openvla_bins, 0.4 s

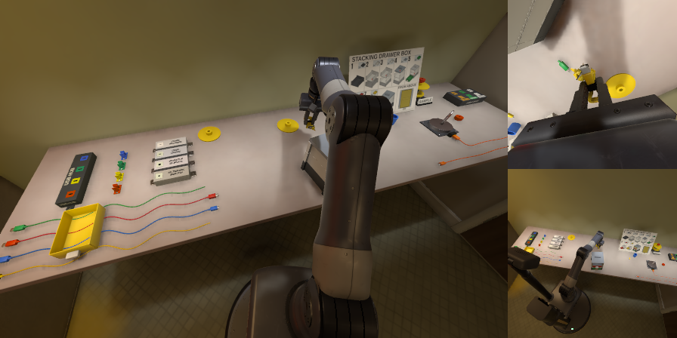R 230 -197 801, 1 53 85, -99 -8 6, 19. Base. Camera 613, 0 -64 -77

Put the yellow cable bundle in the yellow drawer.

128 126 124 128 128 128 38 128 128 128
